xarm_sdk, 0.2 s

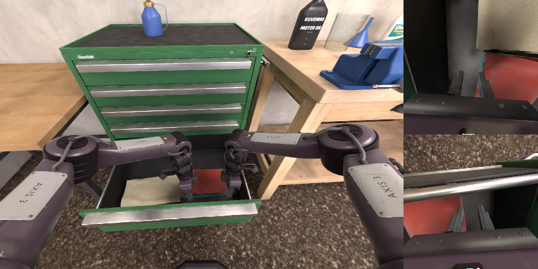R 478 -122 436, -22 6 -97, -97 -7 22, 30. L 464 54 435, -21 -12 -97, 97 7 -22, 30. Base. Head 0 43. Camera 138 0 1112, 73 0 -69, 0 -100 0
right.set_servo_cartesian([477.6, -121.6, 436.0, 167.3, 4.4, -86.9])
right.set_gripper_position(229)
left.set_servo_cartesian([463.7, 53.6, 435.3, -167.2, 5.8, 95.7])
left.set_gripper_position(230)
base.move(0.0, 0.0, 0.0)
head.move(0.0, 43.1)

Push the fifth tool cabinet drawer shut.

right.set_servo_cartesian([476.8, -121.8, 436.6, 166.3, 4.5, -86.9])
left.set_servo_cartesian([462.4, 52.2, 435.9, -166.2, 5.7, 95.8])
